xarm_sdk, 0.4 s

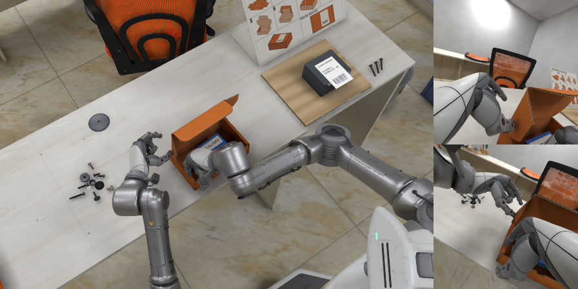R 581 151 88, -12 23 -96, 99 9 -10, 30, tips 13 18 134, 16 81 136, 7 47 80, -11 43 71. L 712 180 131, 17 -82 -55, -97 -5 -22, 27, tips 14 -21 134, 16 -83 136, 7 -47 80, -11 -44 71. Base. Camera 95 367 1302, 40 -24 -88, -53 -85 -1
right.set_servo_cartesian([581.3, 150.5, 88.4, -173.8, -14.0, 93.9])
right.set_gripper_position(244)
right.move_thumb(13.3, 18.2, 133.8)
right.move_index(16.3, 81.4, 135.5)
right.move_middle(7.0, 46.9, 80.2)
right.move_ring(-10.6, 43.5, 70.9)
left.set_servo_cartesian([712.2, 179.9, 130.5, -158.0, -53.3, -105.0])
left.set_gripper_position(224)
left.move_thumb(13.8, -21.5, 133.7)
left.move_index(16.4, -83.2, 135.5)
left.move_middle(6.9, -46.7, 80.3)
left.move_ring(-10.7, -43.5, 71.3)
base.move(0.0, 0.0, 0.0)

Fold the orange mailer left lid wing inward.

right.set_servo_cartesian([579.7, 150.5, 76.6, -172.1, -13.8, 93.6])
right.set_gripper_position(276)
right.move_thumb(13.8, 18.3, 133.8)
right.move_index(15.4, 89.0, 136.6)
right.move_ring(-10.6, 43.1, 71.1)
left.set_servo_cartesian([709.5, 146.0, 142.1, -149.5, -54.4, -105.5])
left.set_gripper_position(281)
left.move_thumb(13.0, -15.4, 133.8)
left.move_index(16.5, -83.5, 135.5)
left.move_middle(6.9, -46.9, 79.7)
left.move_ring(-10.7, -43.6, 70.6)
base.move(-0.1, 0.0, 0.0)
